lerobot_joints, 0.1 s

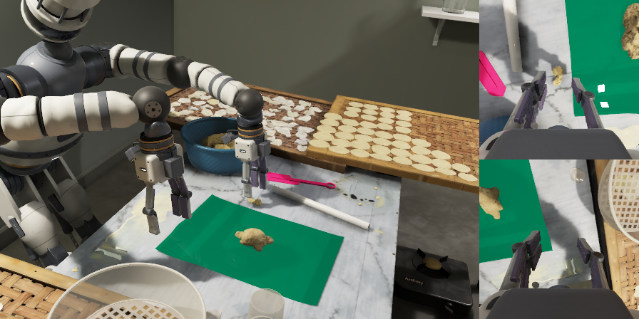R joints 132 41 81 80 95 88 -127, 542 -251 852, 17 -4 -99, -24 -97 0, 65. L joints 120 -2 75 29 -79 -82 21, 612 72 774, 13 2 -99, -17 -98 -4, 46. Torso joints 361. Camera 915 -886 1369, -30 83 -46, 92 37 7
{"right_j1.pos": 131.9, "right_j2.pos": 40.6, "right_j3.pos": 81.1, "right_j4.pos": 80.0, "right_j5.pos": 94.6, "right_j6.pos": 88.4, "right_j7.pos": -127.2, "right_grip.pos": 55, "left_j1.pos": 120.4, "left_j2.pos": -2.4, "left_j3.pos": 74.9, "left_j4.pos": 29.4, "left_j5.pos": -78.7, "left_j6.pos": -81.8, "left_j7.pos": 21.1, "left_grip.pos": 38, "t1.pos": 361.3}

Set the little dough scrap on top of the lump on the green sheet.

{"right_j1.pos": 131.9, "right_j2.pos": 40.6, "right_j3.pos": 81.1, "right_j4.pos": 80.0, "right_j5.pos": 94.6, "right_j6.pos": 88.4, "right_j7.pos": -127.2, "right_grip.pos": 55, "left_j1.pos": 120.3, "left_j2.pos": -1.8, "left_j3.pos": 74.6, "left_j4.pos": 30.7, "left_j5.pos": -79.1, "left_j6.pos": -80.9, "left_j7.pos": 21.4, "left_grip.pos": 32, "t1.pos": 361.3}
